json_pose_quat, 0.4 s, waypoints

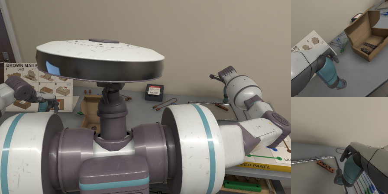R 787 -724 936, -7 -5 -100, 59 -81 0, 17, tips 24 32 134, 26 85 135, 9 54 93. L 637 326 1006, 0 0 -100, -92 40 0, 49, tips 21 -10 153, 21 -105 155, 9 -54 93. Base. Camera -353 -10 1711, 84 -13 -53, -13 -99 3
{"right": {"position": [0.787, -0.724, 0.936], "rotation": [0.012, 0.950, 0.308, -0.040], "gripper": 0.017, "thumb": [0.024, 0.032, 0.134], "index": [0.026, 0.085, 0.135], "middle": [0.009, 0.054, 0.093]}, "left": {"position": [0.637, 0.326, 1.006], "rotation": [0.000, 0.549, -0.836, 0.002], "gripper": 0.049, "thumb": [0.021, -0.010, 0.153], "index": [0.021, -0.105, 0.155], "middle": [0.009, -0.054, 0.093]}, "base": [0.000, 0.000, 0.000]}

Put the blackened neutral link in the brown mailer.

{"right": {"position": [0.817, -0.714, 0.878], "rotation": [0.017, 0.959, 0.282, -0.040], "gripper": 0.019, "thumb": [0.024, 0.031, 0.134], "index": [0.026, 0.086, 0.135]}, "left": {"position": [0.638, 0.326, 1.005], "rotation": [0.001, 0.549, -0.836, 0.002], "thumb": [0.021, -0.011, 0.153]}}
